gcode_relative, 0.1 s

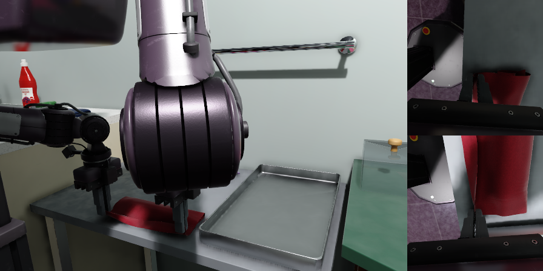R 251 -108 749, 0 0 -100, 100 -3 0, 2. L 244 113 749, 0 0 -100, 100 -3 0, 8. Base. Camera -257 -432 1104, 86 44 -25, 44 -90 -4

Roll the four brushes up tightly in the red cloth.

T1 G91 G1 X0.7 Y0.2 Z6.0 A0.0 B0.0 C0.0 S3.7
T2 G91 G1 X2.0 Y-0.2 Z6.1 A0.0 B0.0 C0.0 S6.3
